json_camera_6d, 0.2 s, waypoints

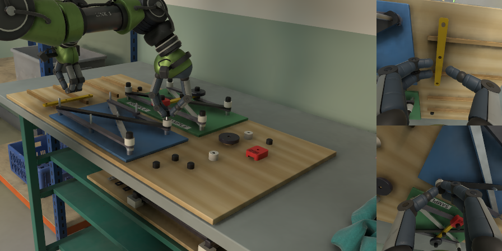R -47 -38 1024, -10 92 37, -98 -15 10, 4, tips 0 -10 144, 12 11 146, -12 11 146. L -355 -102 1230, -4 93 37, -69 -29 66, 22, tips 0 20 129, 12 -19 131, -12 -19 131. Base. Camera 429, 4 -93 -37
{"right": {"position": [-0.047, -0.038, 1.024], "rotation": [-0.152, 0.358, -0.921, -0.983, -0.148, 0.105], "gripper": 0.004, "thumb": [0.000, -0.010, 0.144], "index": [0.012, 0.011, 0.146], "middle": [-0.012, 0.011, 0.146]}, "left": {"position": [-0.355, -0.102, 1.230], "rotation": [-0.725, 0.228, -0.650, -0.688, -0.292, 0.664], "gripper": 0.022, "thumb": [0.000, 0.020, 0.129], "index": [0.012, -0.019, 0.131], "middle": [-0.012, -0.019, 0.131]}, "base": [0.000, 0.000, 0.000]}

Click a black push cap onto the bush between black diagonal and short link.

{"right": {"position": [-0.047, -0.036, 1.024], "rotation": [-0.152, 0.358, -0.921, -0.983, -0.148, 0.105], "gripper": 0.000, "thumb": [0.000, 0.001, 0.139], "index": [0.012, 0.001, 0.141], "middle": [-0.012, 0.002, 0.142]}, "left": {"position": [-0.355, -0.102, 1.230], "rotation": [-0.725, 0.228, -0.650, -0.688, -0.292, 0.664], "gripper": 0.021, "thumb": [0.000, 0.020, 0.129], "index": [0.012, -0.019, 0.131], "middle": [-0.012, -0.019, 0.131]}, "base": [0.000, 0.000, 0.000]}
